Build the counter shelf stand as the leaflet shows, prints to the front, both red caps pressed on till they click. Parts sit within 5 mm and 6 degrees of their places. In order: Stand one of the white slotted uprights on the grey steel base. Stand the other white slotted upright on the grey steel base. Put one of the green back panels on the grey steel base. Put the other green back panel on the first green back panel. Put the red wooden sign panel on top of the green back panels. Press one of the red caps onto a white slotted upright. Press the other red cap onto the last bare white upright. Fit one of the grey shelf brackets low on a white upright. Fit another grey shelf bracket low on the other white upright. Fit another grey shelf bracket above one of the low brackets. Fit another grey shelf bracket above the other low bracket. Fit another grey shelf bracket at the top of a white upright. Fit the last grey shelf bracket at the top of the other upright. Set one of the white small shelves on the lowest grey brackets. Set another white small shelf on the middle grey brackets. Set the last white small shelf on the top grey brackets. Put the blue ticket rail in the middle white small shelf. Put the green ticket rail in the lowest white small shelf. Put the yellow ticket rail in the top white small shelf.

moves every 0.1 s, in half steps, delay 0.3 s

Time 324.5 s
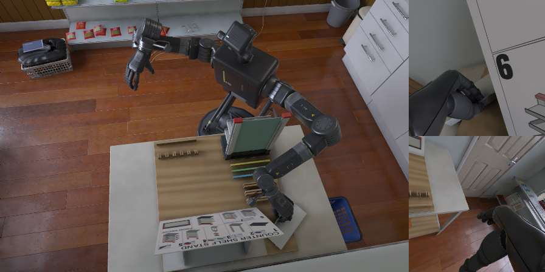C561 R441723447500600500440500420096t515488623i521606624m504606625r487607622l472604602e430730517 L591779311517597480428526565002t515463625i521447626m504446625r488446622l472446609e625709379

Lt503476490i499511495m500505497r500504498
Li499512495
Lt502479491
Li499514494
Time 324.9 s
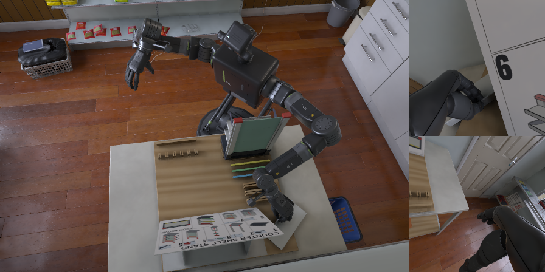C561 R441723447500600500440500420096t515488623i521606624m504606625r487607622l472604602e430730517 L591779311517597480428526565000t515459624i521446625m505445625r487446622l472448609e625709379

hold
hold
L499494504
L499488504
L497476505
